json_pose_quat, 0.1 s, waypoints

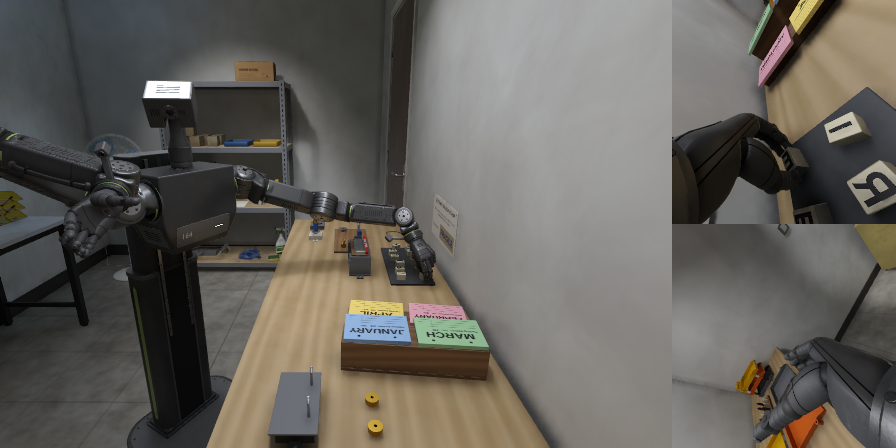R 437 -428 408, 99 -15 2, -13 -92 -38, 81, tips 13 -10 103, 18 89 104, 3 90 105, -11 90 102, -24 88 86. L 674 442 32, 20 21 -96, -71 70 0, 26, tips 13 -20 104, 19 -58 105, 5 -58 105, -8 -33 52, -17 -32 48. Base. Camera 1015 -708 566, -49 82 -29, 86 52 0
{"right": {"position": [0.437, -0.428, 0.408], "rotation": [0.084, -0.677, 0.186, -0.708], "gripper": 0.081, "thumb": [0.013, -0.010, 0.103], "index": [0.018, 0.089, 0.104], "middle": [0.003, 0.090, 0.105], "ring": [-0.011, 0.090, 0.102], "little": [-0.024, 0.088, 0.086]}, "left": {"position": [0.674, 0.442, 0.032], "rotation": [0.134, -0.383, 0.912, 0.057], "gripper": 0.026, "thumb": [0.013, -0.020, 0.104], "index": [0.019, -0.058, 0.105], "middle": [0.005, -0.058, 0.105], "ring": [-0.008, -0.033, 0.052], "little": [-0.017, -0.032, 0.048]}, "base": [0.000, 0.000, 0.000]}

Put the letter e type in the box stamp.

{"right": {"position": [0.437, -0.429, 0.407]}, "left": {"position": [0.674, 0.442, 0.067], "gripper": 0.011, "thumb": [0.013, -0.028, 0.102], "index": [0.020, -0.054, 0.104], "middle": [0.005, -0.054, 0.104], "ring": [-0.008, -0.033, 0.049], "little": [-0.017, -0.032, 0.045]}, "base": [0.000, 0.001, 0.000]}
